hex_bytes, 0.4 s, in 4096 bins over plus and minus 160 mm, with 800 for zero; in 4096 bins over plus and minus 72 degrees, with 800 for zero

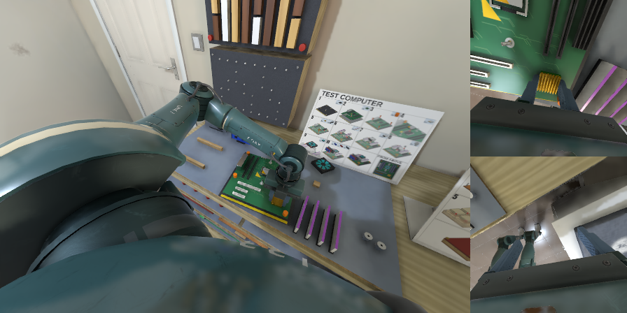R 503 329 -126, 0 100 0, 69 0 -72, 110. L 151 497 288, 0 100 1, 91 0 -42, 37. Base. Head 46 44. Camera 545, 0 70 71, 100 0 0

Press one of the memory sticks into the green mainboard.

8008008008008008000008028047DC80080080085D800800800800800
